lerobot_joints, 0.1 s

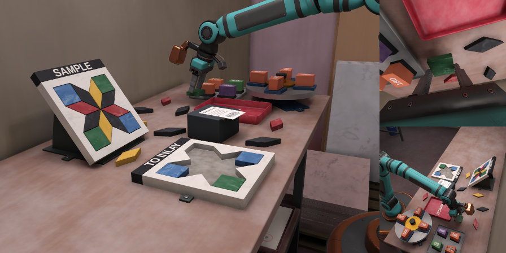R joints -12 12 95 2 53 -6, 828 165 69, 33 10 -94, -29 96 -1, 54. Camera -80 1077 367, 68 -65 -34, -70 -71 -3
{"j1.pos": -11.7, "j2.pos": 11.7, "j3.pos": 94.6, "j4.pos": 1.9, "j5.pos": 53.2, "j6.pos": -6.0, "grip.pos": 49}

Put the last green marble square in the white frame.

{"j1.pos": -15.7, "j2.pos": 9.7, "j3.pos": 92.7, "j4.pos": 0.2, "j5.pos": 57.0, "j6.pos": -1.2, "grip.pos": 41}
